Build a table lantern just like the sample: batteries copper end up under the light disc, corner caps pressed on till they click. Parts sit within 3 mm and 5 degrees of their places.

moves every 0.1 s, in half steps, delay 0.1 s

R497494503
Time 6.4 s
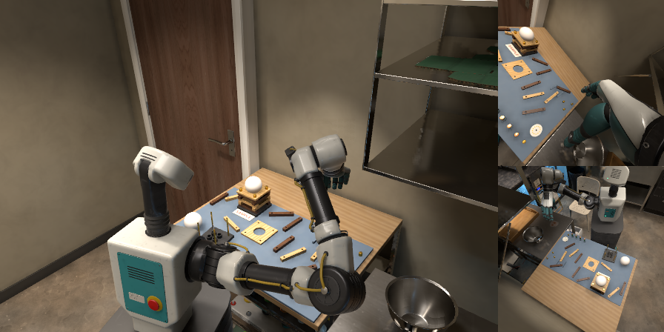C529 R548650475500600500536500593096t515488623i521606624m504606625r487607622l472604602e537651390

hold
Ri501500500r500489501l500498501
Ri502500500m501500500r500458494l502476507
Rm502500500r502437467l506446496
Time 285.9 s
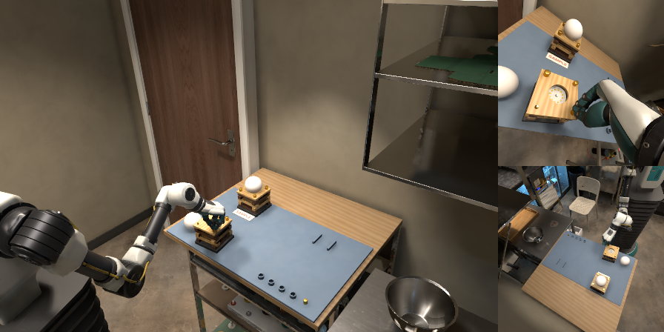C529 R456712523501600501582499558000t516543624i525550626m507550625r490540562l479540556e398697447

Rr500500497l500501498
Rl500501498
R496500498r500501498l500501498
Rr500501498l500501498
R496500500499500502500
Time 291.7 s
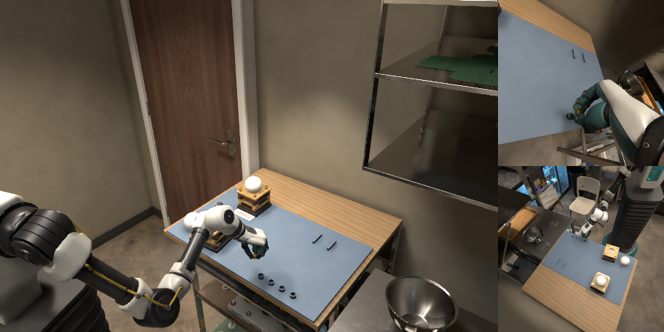C529 R491717492501600500593499536005t515535624i524554625m506556625r490541557l478542551e427693418

R394464587499446502500r499501499
R392464586499446502500
R395464585500446500500
R395464585502446501500
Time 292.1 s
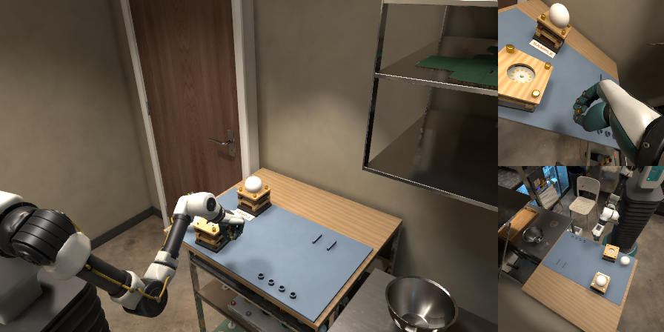C529 R471711509501600500574500567005t515535624i524554625m506556625r490542556l478542551e416697431

R395464585502446501500
R393464584499446502500
R402476577499450502500
R420494563500460500500
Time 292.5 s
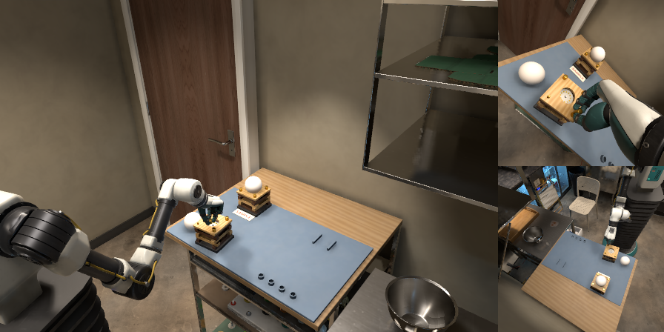C529 R451705526501600500545500589005t515535624i524554625m506556625r490543556l478542551e404696446

R447520540502474501500
R472538518
R492538503500496500500
R498522499
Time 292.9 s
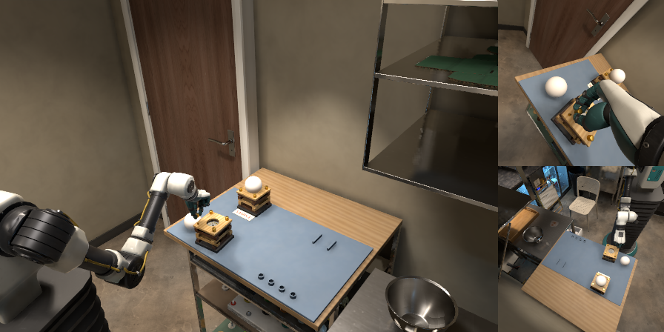C529 R439707536500600500526500597005t515535624i524554625m506556625r490543556l478542551e396694452

R498504499
hold
hold
hold
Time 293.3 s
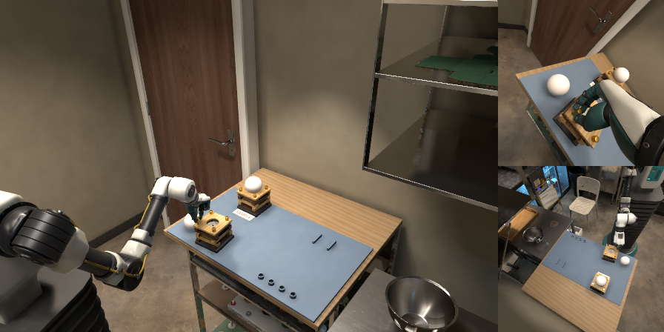C529 R439711536500600500526500597005t515535624i524554625m506556625r490543556l478542551e396695451

R499500497502500501500
R499506497
R499508497
R496508498t499508498r500501500
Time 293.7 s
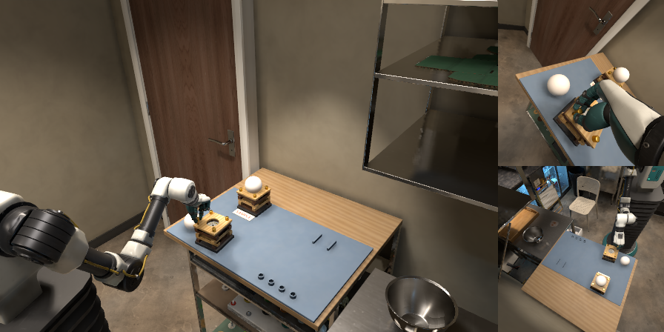C529 R439711536500600500526500597005t515535624i524554625m506556625r490543556l478542551e396695451

R496506498
R496506498
R496504498
R496504498
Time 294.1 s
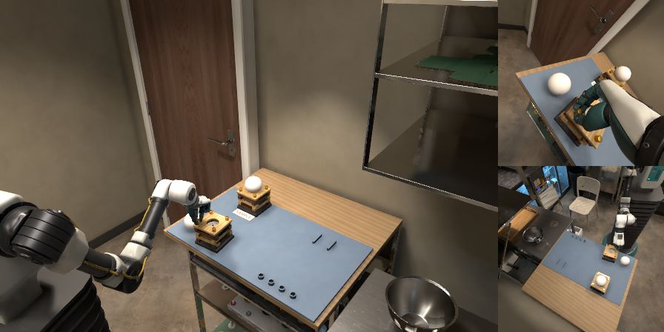C529 R439713536500600500526500597005t514535624i524554625m506556625r490543556l478542551e396696450

R498504499
R498504499
R498504499
R496504498
